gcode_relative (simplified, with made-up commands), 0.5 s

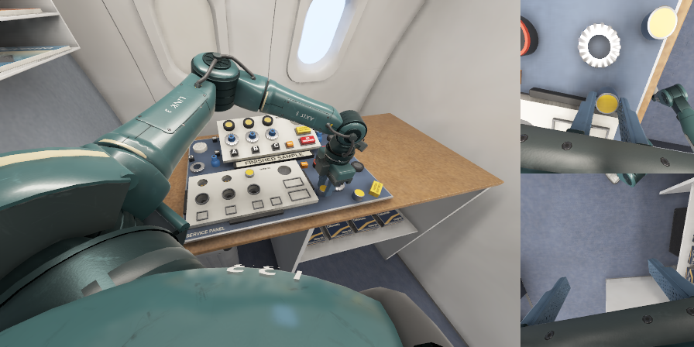R 243 -440 201, 1 0 -100, 54 84 0, 110. L 497 89 60, 0 0 -100, -66 -75 0, 30. Base. Head 36 45. Camera 96 47 472, 58 41 -71, 58 -81 0

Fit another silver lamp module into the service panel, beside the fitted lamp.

T2 G91 G1 X-33.9 Y69.7 Z41.8 A0.2 B0.4 C11.7 S0.1
